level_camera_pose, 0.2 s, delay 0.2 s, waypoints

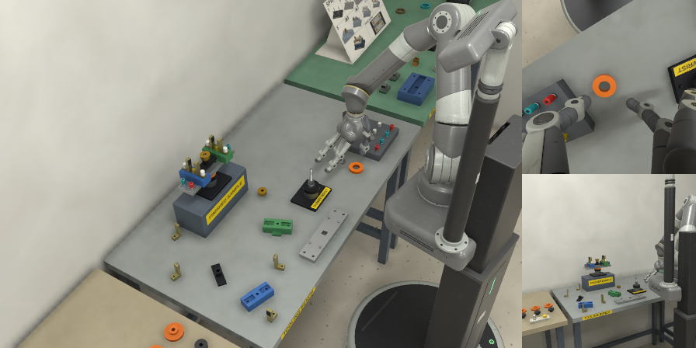R 239 1428 1566, -1 100 -1, -89 -1 -47, 61, tips 0 -43 176, 30 122 159, 0 41 178, -30 125 157. Base. Camera 1494, -4 69 72, 100 6 0
R560857642499600499411499453061t500500500i500500500m500500500r500500500 B500500500

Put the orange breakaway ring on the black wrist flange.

R564860640500600500411500454062t500499500i500503497
